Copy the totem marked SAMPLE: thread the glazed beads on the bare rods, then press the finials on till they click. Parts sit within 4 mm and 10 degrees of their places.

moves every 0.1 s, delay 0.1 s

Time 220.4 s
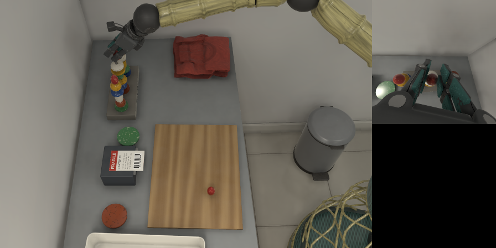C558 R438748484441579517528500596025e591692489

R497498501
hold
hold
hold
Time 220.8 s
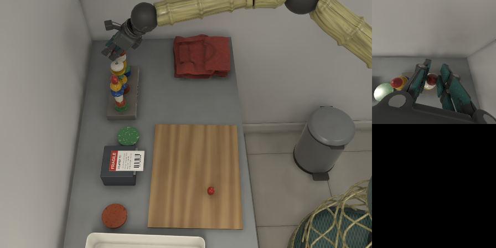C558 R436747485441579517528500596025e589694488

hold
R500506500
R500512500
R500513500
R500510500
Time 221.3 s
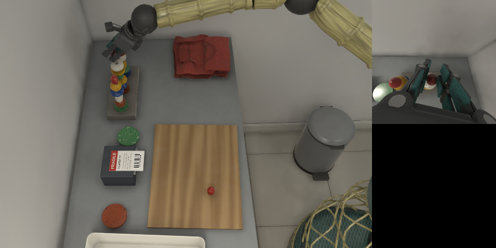C558 R436750485441579517528500596025e589694488

R501509499
R501509499
R499511500
R499509500
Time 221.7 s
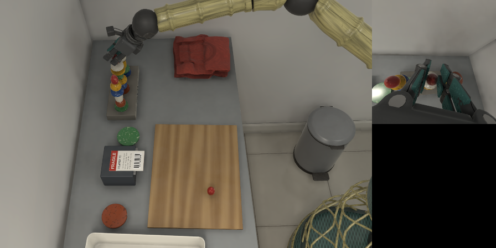C558 R436755485441579517528500596025e589696489

R499510500
R498512500
R498513500
hold
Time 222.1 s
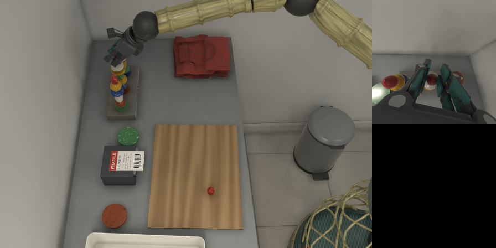C558 R437756485440578517528500596025e589696488

hold
R499505500e499505502
R500499500
R500497500
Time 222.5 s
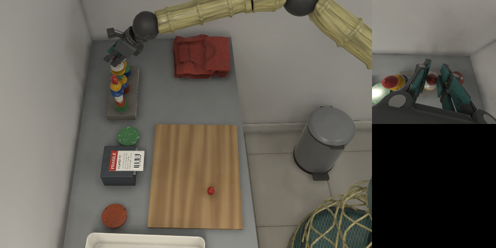C558 R437756485440578517528500596025e589696489

hold
hold
R500499500
R500500500500500500513
hold
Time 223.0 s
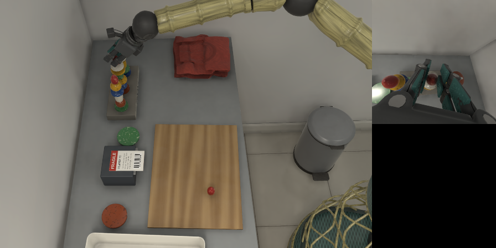C558 R437756485441579517528500596025e589696489

hold
hold
hold
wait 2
R505498498
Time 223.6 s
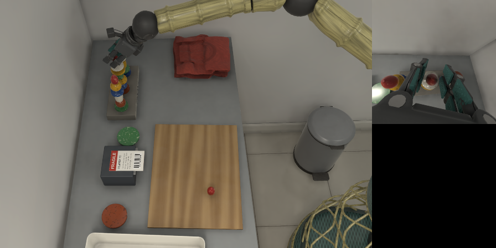C558 R437756485441579517528500596038e589696489

R512494496
R524489490
R535487483e525474517
R540489475e528473517
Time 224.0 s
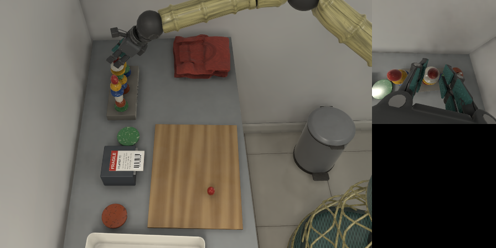C558 R442754483440578517528500596038e593691492

R541494468499499499506
R538501462500498499500
R535506458500498499500e515480501
R533509456500498499500e510485498
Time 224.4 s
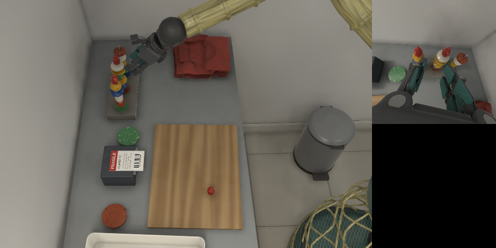C558 R459751470440578516526500596044e604679497

R532512457500497499500e507487496
R531514457499497499500e505487494
R530515456499498499500e503488492
R530515456500498499500e501490490
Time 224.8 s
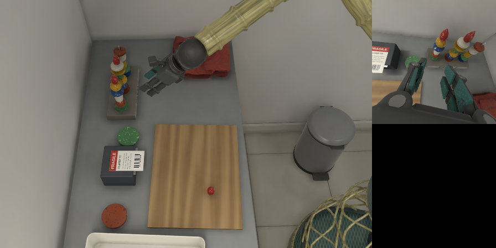C558 R473756451439578514523500597044e608672495

R530517457500497499500e499491490
R530517458500497499500e498492489
R530517459500497499500e496493488
R530519458500497499500e494494486
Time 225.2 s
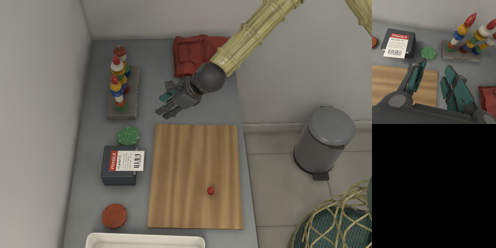C558 R486763432439578512519500598044e608668490

R530519458500497500500e493495485
R530519458e491497483
R530518458499498499500
R530518458499497499500
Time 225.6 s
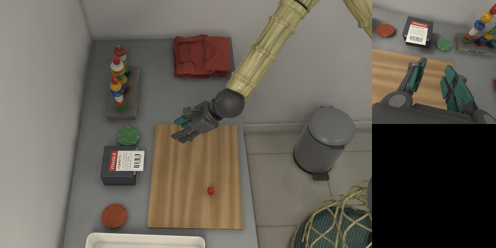C558 R499771414438578510516500599044e605666483

R529518459
R528518460500498500500e486501478
R527517462500498500500e485504479
R524515466500498499500e487503480
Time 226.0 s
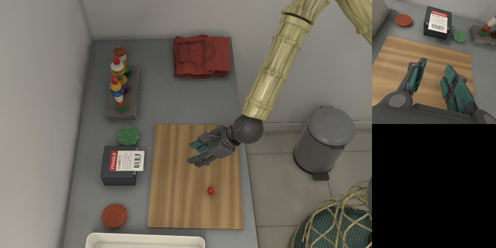C558 R512779396438578507512500599044e600665474

R521513470e488503481
R518511475500499500500e490503483
R515509480500499500500
R511507485
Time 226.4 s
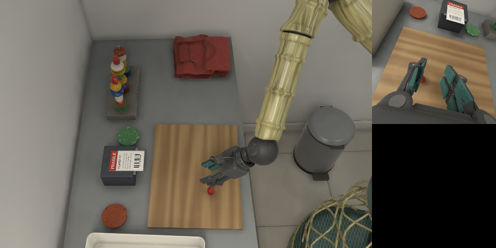C558 R522786382438579506510500599044e593666464

R508504489
R504502494
R502501497
R501501499
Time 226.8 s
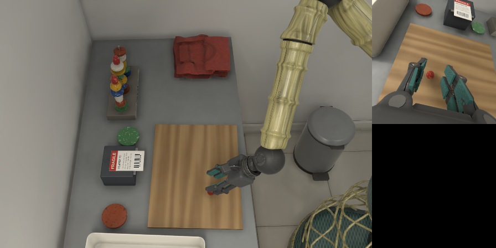C558 R524787378439579506510500599044e592667461

hold
hold
hold
R498507500
R495516500
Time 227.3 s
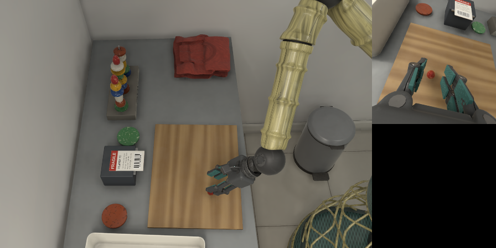C558 R525787377439579506510500600044e592667461

R491524500
R490527501
R492523501
R495515501
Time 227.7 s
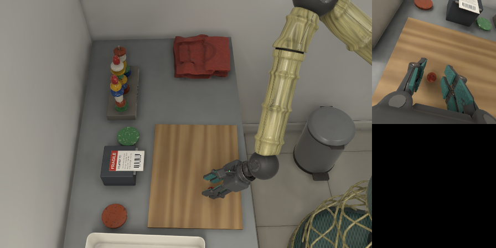C558 R521798378439579506510500599044e586675459

R498507500
hold
hold
R500499499500500500472
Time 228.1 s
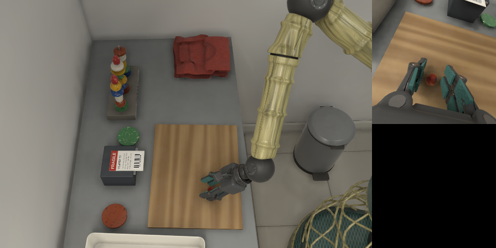C558 R520801378439579506510500599044e585676459

hold
hold
hold
hold
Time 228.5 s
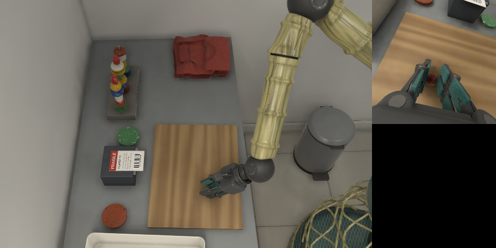C558 R520801378439579506510500599025e585676458

hold
R500494500
R500487501
R497474506e513486511
R493465513
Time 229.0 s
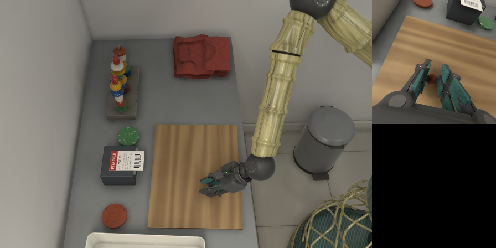C558 R520797378439579506510500599025e586674459

R486464526500501500500
R481470536500502500500
R477477542500502500500
R475482545500502500500e517498530
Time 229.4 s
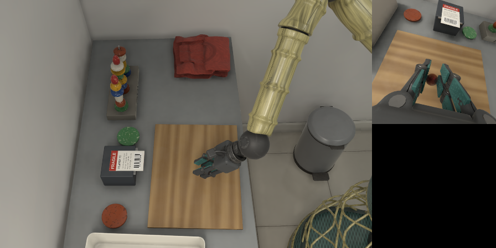C558 R512782393439579507512500599025e598666471

R475485546500502500500e515502530
R476487546500503500500e514502526
R475488546500503501500e513503523
R475488546501503501500e512503521
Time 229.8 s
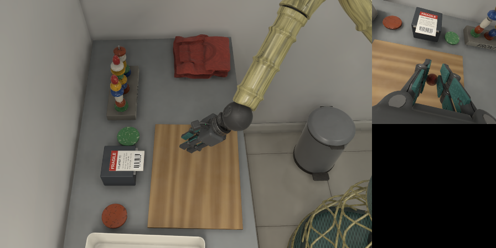C558 R502776411439579509515501599025e602666481

R475488546501503500500e510504519
R475488546500503500500e509505518
R475488545500503500500e509506517
R476488546500504501500e508507516
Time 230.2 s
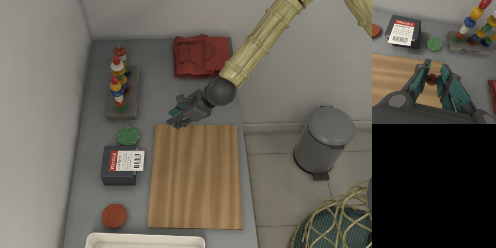C558 R490771434440579512520501598025e608669492

R476488546500504501500e506507515
R475488546501503500500e504508514
R475488545501503500500e503509512
R475488545500503501500e502510511
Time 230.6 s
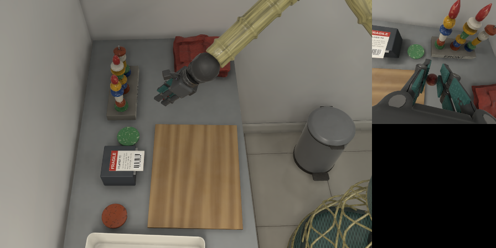C558 R479766455441579515525500597025e610673498

R475488546500503501500e501511510
R475488546500503501500e499511508
R474488545500503501500e497513507
R473488544501503500500e494514505
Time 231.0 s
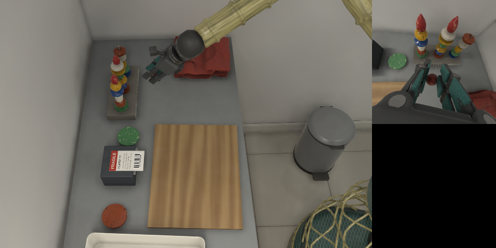C558 R470761473441579517528501596025e610677501

R472488543501503500500e490516502
R470488541501503501500e488516499
R469489537501503501500e484518495
R468489533
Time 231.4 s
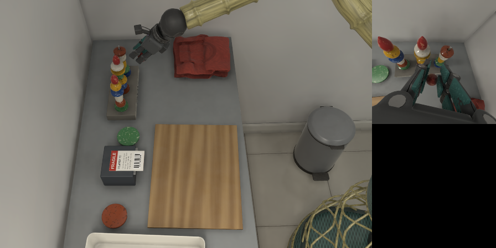C558 R457756492442579520532500595025e606684503

R468490527500502501500
R470491521
R473493514501501501500
R477494509
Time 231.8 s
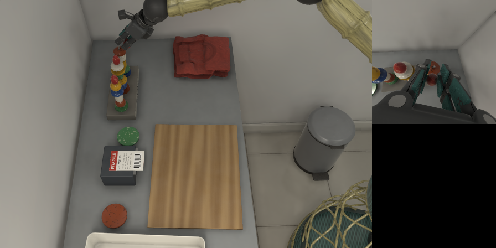C558 R444753504443579520535501594025e597693498

R482496505
R487496502
R493498500
R497498500
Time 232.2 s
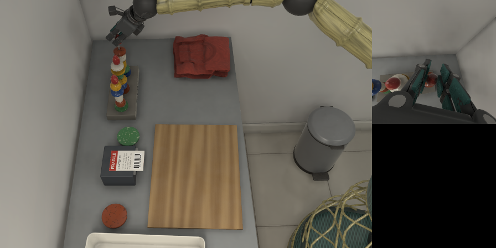C558 R436751506442579521535500594025e589698491

R499499500
hold
hold
hold
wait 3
